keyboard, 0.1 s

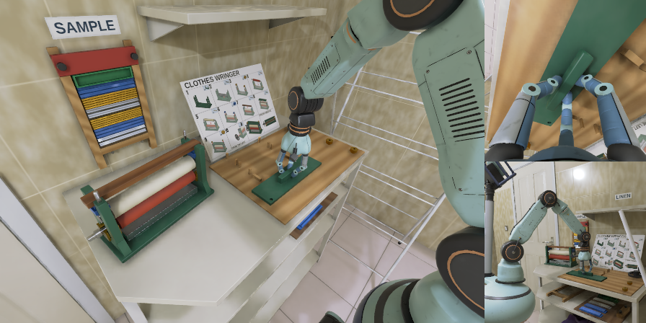R 180 484 603, 0 100 0, -70 0 71, 23, tips 0 -14 150, 17 14 150, -17 14 150. Base. Camera 524, 2 60 80, 100 -3 0

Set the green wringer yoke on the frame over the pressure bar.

> r1 x15 thumb 0 1 -2
